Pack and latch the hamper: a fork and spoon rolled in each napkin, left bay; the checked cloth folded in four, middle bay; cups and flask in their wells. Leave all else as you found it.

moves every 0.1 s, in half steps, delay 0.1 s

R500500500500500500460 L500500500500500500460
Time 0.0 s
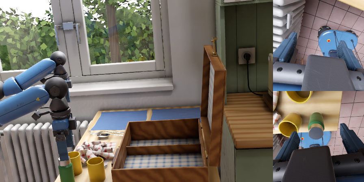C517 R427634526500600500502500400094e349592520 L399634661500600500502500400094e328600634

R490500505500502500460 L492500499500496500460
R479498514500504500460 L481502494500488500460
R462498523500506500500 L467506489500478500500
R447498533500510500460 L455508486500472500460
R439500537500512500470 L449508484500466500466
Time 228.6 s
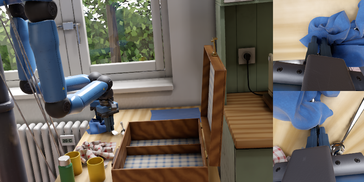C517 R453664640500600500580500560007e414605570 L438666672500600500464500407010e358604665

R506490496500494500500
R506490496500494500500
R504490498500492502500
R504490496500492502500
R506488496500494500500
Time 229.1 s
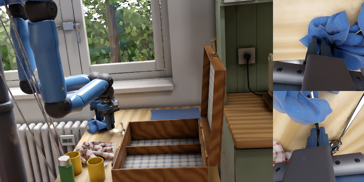C517 R454661639500600500576500565007e414605569 L438666672500600500464500407010e358604665

R506490496500492500500
R508492495500490500500
R510494495500488500500
R510494495500488500500
R509494493500488500500
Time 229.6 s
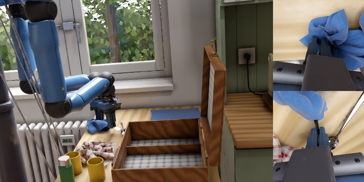C517 R456659637500600500570500571007e414605570 L438666672500600499464499407010e358604665

R509494493500488500500
R507494493500488500500
R508494495500490500500
R510496495500492500500
R512496495500492500500
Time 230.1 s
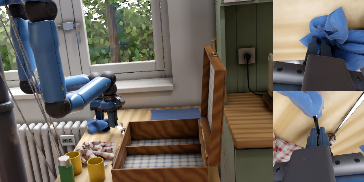C517 R458658636500600500563500578007e414605570 L438666672500600499464499407010e358604665

R512498495500490500500
R510498495500490500500
R510498497500492500500
R510498497500494500500
R510498495498494500500
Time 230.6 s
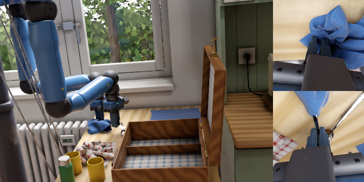C517 R461657635500600500556500583007e414604570 L438666672500600500464500407010e358604665

R510498495500494500500
R512498497500494500500
R512498497
R512500497500496500500
R510500497500494500500
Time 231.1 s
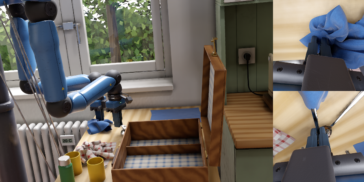C517 R464657633500600500552500586007e415604571 L438666672500600500464500407010e358604665

R510498497500494500500
R510498495
R512500495500496500500
R512500497
R510498497500496498500
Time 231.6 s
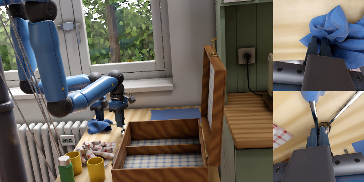C517 R467657632499600500548500588007e416604572 L438666672500600500464500407010e358604665

R510498497
R510500497500496500500
R512500497
R512498497500496500500
R512498497
